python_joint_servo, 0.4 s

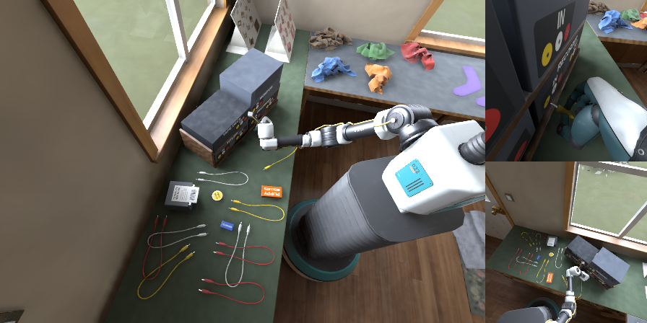R joints 13 27 72 -17 -93 140, 386 -580 33, 30 -33 -89, -74 -67 0, 1, tips 19 34 107, 19 56 108, 7 45 63, -10 43 56, -22 41 51. Torso joints 366. Base. Camera 658 162 1054, -12 -46 -88, -98 20 3
arm.servo_j([0.222, 0.473, 1.252, -0.299, -1.615, 2.440])
arm.gripper.move(0.001)
arm.move_thumb(0.019, 0.034, 0.107)
arm.move_index(0.019, 0.056, 0.108)
arm.move_middle(0.007, 0.045, 0.063)
arm.move_ring(-0.010, 0.043, 0.056)
arm.move_little(-0.022, 0.041, 0.051)
torso.move(0.366)
base.move(0.000, 0.000, 0.000)

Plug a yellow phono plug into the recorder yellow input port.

arm.servo_j([0.267, 0.472, 1.179, -0.314, -1.584, 2.438])
arm.gripper.move(0.000)
arm.move_thumb(0.019, 0.039, 0.104)
arm.move_index(0.019, 0.051, 0.105)
arm.move_little(-0.021, 0.041, 0.051)
